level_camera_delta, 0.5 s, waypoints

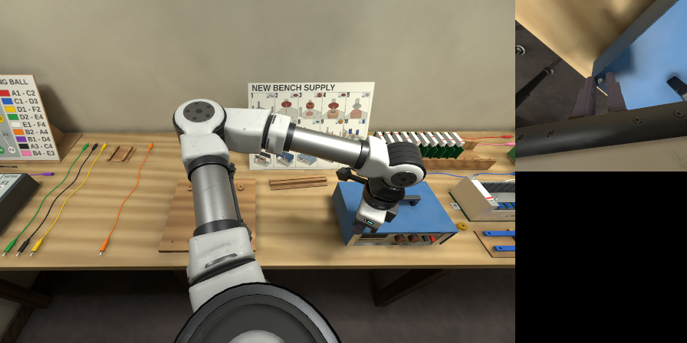R 254 512 276, 0 100 0, 52 0 86, 16. Base. Head 0 48. Camera 620, 0 74 67, 100 0 0

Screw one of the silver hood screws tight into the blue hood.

R500500500500504500484 B500500500
